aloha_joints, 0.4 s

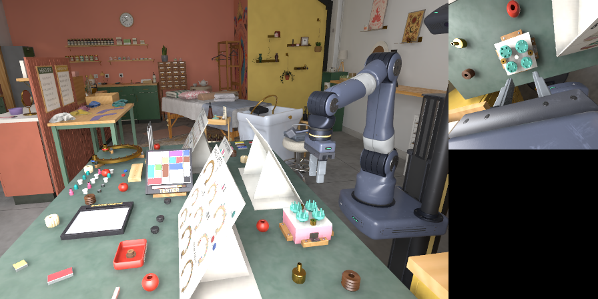R joints -33 17 82 0 80 29, 404 220 191, 0 0 -100, 6 -100 0, 42. Torso joints 411. Base. Camera 736 997 547, -6 -95 -31, -100 7 -3
[-0.569, 0.305, 1.439, -0.004, 1.394, 0.508, 0.38, 0.411, 0.000, 0.000, 0.000]

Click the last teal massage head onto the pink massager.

done
